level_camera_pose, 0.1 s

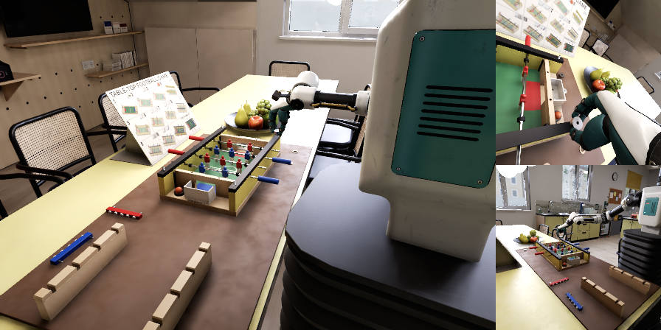R 112 418 1125, -4 100 4, -52 -6 85, 16, tips 14 32 124, 24 64 125, 6 64 125, -10 43 56, -22 42 51. Base. Camera 1286, 0 45 90, 100 0 0
R528604531496600504448494585016t500500500i500500500m500500500r500500500l500500500 B500500500

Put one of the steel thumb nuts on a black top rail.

R528604531498600506488494599001t502521493i498487495m500488495
